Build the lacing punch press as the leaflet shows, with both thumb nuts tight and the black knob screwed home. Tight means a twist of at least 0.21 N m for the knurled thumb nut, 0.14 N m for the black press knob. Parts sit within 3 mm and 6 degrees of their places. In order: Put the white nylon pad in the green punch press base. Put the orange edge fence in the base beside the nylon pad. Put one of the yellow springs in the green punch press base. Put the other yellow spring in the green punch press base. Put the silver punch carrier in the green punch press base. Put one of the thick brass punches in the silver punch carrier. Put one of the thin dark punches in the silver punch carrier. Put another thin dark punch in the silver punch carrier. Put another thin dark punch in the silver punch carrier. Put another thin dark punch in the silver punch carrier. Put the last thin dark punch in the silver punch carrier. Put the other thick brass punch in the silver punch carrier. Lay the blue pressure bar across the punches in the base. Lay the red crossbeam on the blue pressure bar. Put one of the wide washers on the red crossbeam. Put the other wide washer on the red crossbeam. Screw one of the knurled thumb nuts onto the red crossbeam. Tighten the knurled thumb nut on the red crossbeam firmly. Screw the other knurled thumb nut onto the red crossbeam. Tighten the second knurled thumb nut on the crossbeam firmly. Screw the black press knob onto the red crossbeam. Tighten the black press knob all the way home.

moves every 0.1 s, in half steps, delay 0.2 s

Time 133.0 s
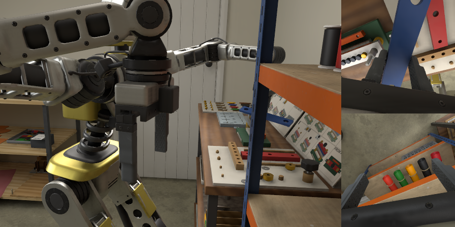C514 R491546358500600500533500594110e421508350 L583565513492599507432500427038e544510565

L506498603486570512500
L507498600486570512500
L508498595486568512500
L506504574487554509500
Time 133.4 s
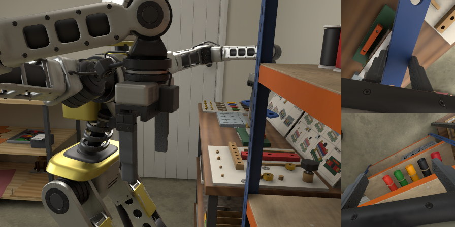C514 R491546358500600500533500594110e421509350 L585563535485599503405486471038e537514575

L502514545492534506500
L502516520497518502500
hold
L500500500500502500500
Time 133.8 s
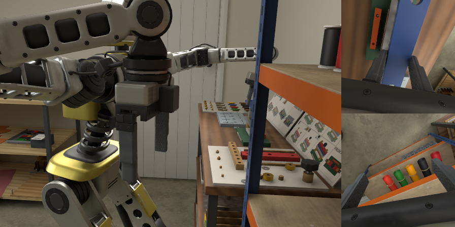C514 R491546358500600500533500594110e421509350 L586565548480598501402480506038e533517580

hold
hold
L500516500e500496500
L502532499
L502538499
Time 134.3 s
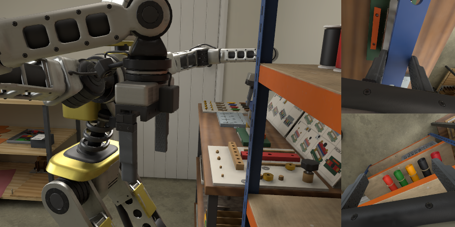C514 R491546358500600500533500594110e421509350 L586566549480598502402480508038e532517580

L500536500
L500528500
L500518500
hold
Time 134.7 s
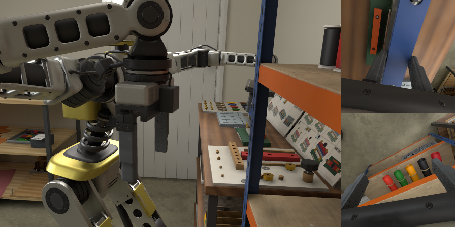C514 R491547358500600500533500594110e421508350 L586573548479598502402479508038e533518580

hold
hold
hold
L500506497
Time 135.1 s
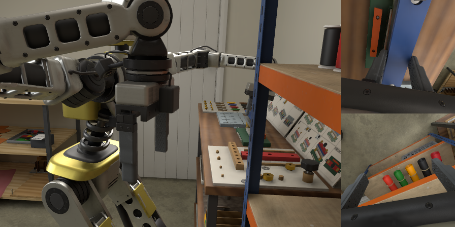C514 R491546358500600500533500594110e421508350 L586576549480598502402480507038e533519580

L500512497
L499512498498500501500
L499510498
hold
